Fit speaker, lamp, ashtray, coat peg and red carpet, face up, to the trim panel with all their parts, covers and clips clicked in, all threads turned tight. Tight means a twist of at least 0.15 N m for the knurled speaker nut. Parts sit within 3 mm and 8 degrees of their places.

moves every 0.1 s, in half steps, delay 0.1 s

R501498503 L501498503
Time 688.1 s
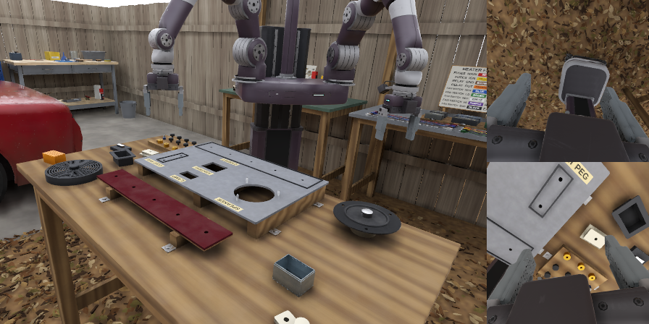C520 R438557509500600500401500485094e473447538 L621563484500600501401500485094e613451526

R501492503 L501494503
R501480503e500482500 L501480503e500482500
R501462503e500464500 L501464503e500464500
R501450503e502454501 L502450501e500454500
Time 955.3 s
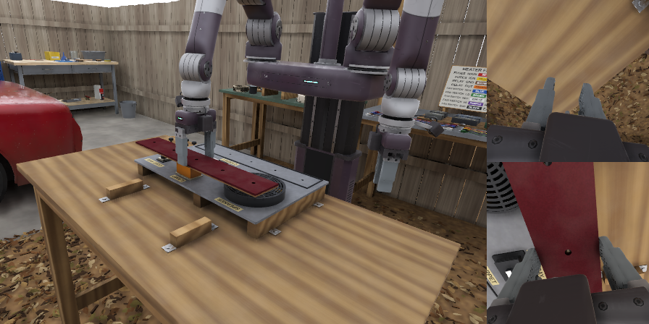C520 R478573447500600500431500427080e495456481 L588573417500600500520500598035e591446426

B455510500
B467507500
B480504500
hold
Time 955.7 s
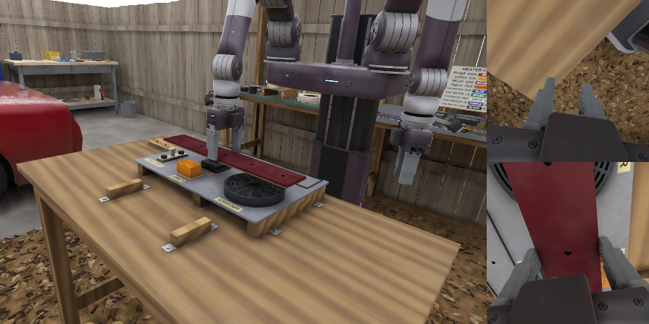C520 R494572457500600500431500427080e508456490 L604573427500600500520500598035e604446435

hold
hold
hold
hold
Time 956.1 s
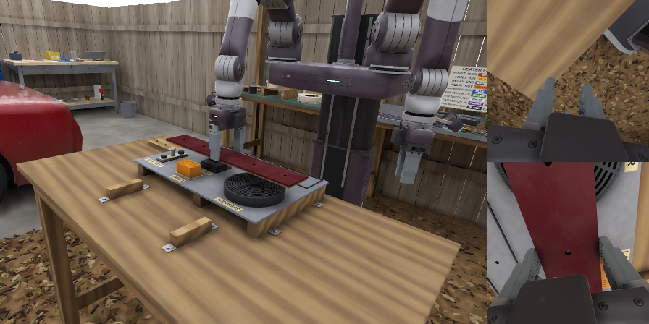C520 R492573457500600500431501427080e508456490 L602573427500600500520499598035e604446434

hold
hold
hold
hold
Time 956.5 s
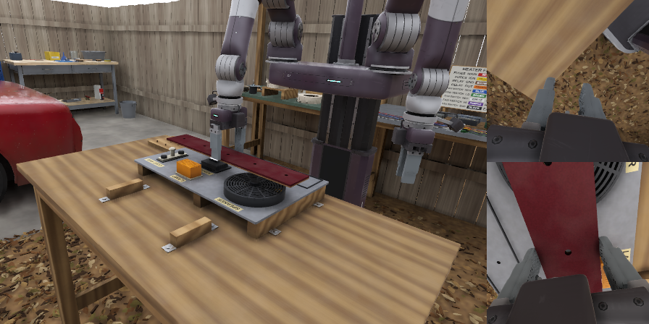C520 R493573457500600500431500427080e508456490 L604573427500600500520500598035e604446435

R506492517
R517486539
R531496564
R539512582
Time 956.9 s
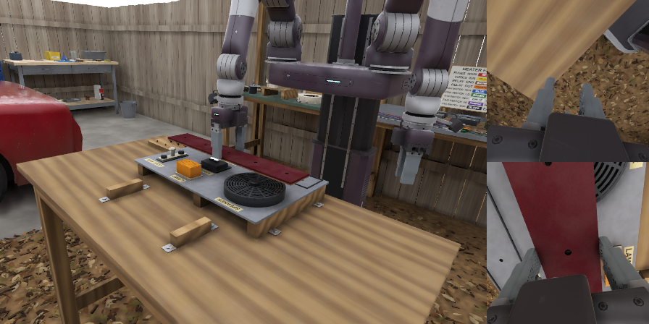C520 R495572462500600500431500427080e509452492 L603573427500600500520500598035e604446435

R541522592
R540528593 L499498502
R538534588
R536538579
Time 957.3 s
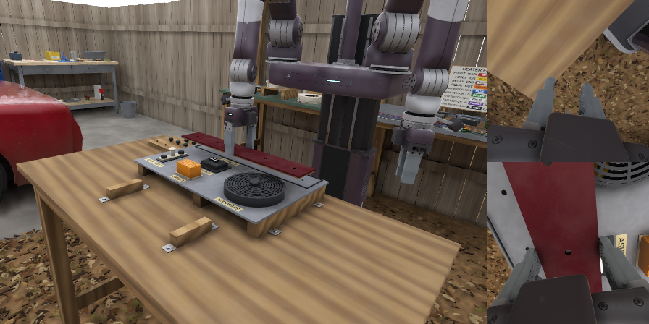C520 R504577481500600500431500427080e510452495 L603573427500600500520500598035e604446435

R524538553
R512536529e491534484 Le499500502
R504522510
hold
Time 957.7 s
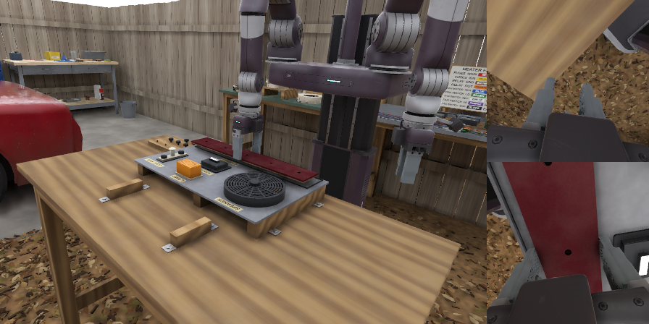C520 R508586490500600500431500427080e509459492 L603573427500600500520500598035e604446435

hold
hold
R508500512
R514504519
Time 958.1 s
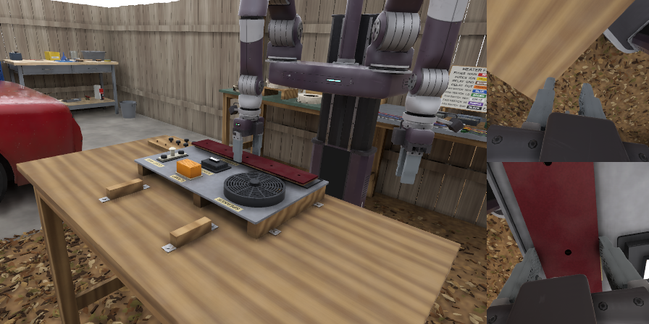C520 R508586490500600500431500427080e509459492 L603573427500600500520500598035e604446435

R518506520
R517506517
R510508513
R503510508
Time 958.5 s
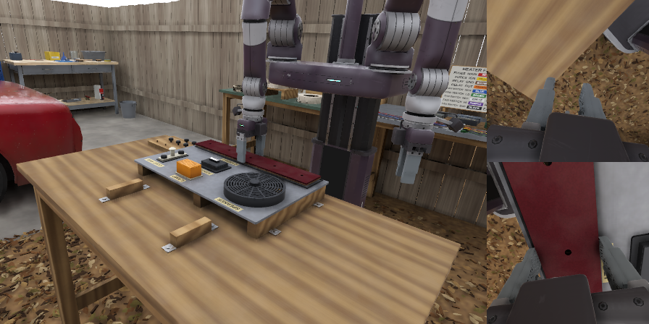C520 R512588494500600500431500427080e510461492 L603573427500600500520500598035e604446435

R501508503
hold
hold
R499498502
